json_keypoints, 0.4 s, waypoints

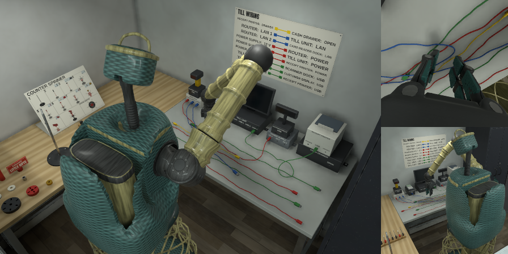R 632 4 94, 5 -5 -100, -90 -43 -3, 35. Base. Camera -584 -715 1314, 62 44 -65, 56 -83 -3
{"arm": {"points": [625.5, 9.5, 213.2, 656.4, 15.6, 94.2, 606.8, -8.1, 92.8]}, "base": [0.0, 0.0, 0.000]}

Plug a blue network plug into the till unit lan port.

{"arm": {"points": [564.0, -94.5, 211.2, 593.6, -97.9, 91.7, 538.9, -104.0, 91.0]}, "base": [0.1, 0.0, 0.000]}
